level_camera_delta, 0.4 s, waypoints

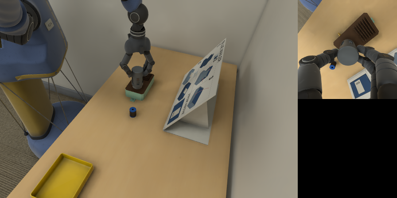R -28 553 753, 0 100 0, 91 0 41, 46, tips 0 -35 176, 15 34 178, -15 34 178. Base. Camera 686, 3 69 72, 100 -5 0

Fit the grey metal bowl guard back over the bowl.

R500515500500500500494t500501499i500499500m500499500 B500500500
